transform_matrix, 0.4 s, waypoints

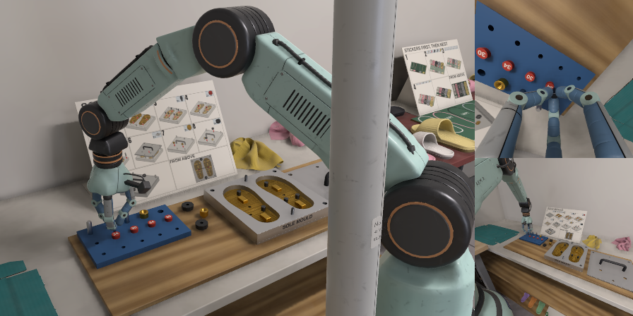R 542 254 77, 1 1 -100, 1 100 1, 7, tips 0 -10 146, 10 6 146, -10 6 146. Base. Camera -297 527 657, 73 -53 -44, -58 -82 3
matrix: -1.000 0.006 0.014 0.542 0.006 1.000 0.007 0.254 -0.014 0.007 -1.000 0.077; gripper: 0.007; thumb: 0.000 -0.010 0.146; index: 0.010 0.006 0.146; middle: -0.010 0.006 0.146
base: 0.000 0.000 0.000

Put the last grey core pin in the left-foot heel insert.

matrix: -1.000 0.005 0.006 0.500 0.005 1.000 0.002 0.100 -0.006 0.002 -1.000 0.082; gripper: 0.000; thumb: 0.000 -0.003 0.142; index: 0.001 0.001 0.140; middle: -0.001 0.000 0.140
